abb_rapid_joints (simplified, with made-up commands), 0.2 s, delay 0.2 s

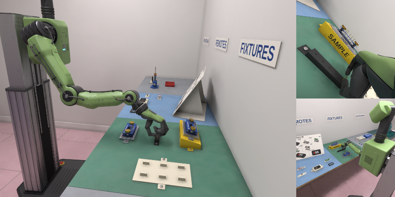R joints 30 14 68 -53 -4, 673 -327 24, 13 -27 -95, 99 -3 15, 4, tips 18 33 106, 18 62 108, 6 43 74, -10 40 66. Torso joints 710. Base. Camera 646 -1129 475, -3 95 -31, 100 4 4
MoveAbsJ [30.0,14.1,68.5,-52.8,-4.2], v10, fine, tool0;
g_MoveTo 4.4;
Set_thumb [17.7,33.1,106.0];
Set_index [18.1,61.6,107.9];
Set_middle [6.0,43.3,74.1];
Set_ring [-9.9,40.1,66.3];
Set_torso [710.3];
Set_base [0.0,0.0,0.0];

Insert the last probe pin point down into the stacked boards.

MoveAbsJ [29.9,14.1,68.0,-52.2,-4.2], v20, fine, tool0;
g_MoveTo 3.3;
Set_thumb [17.7,35.5,106.0];
Set_index [18.5,59.0,107.8];
Set_middle [5.8,43.7,73.7];
Set_ring [-10.0,40.4,65.6];
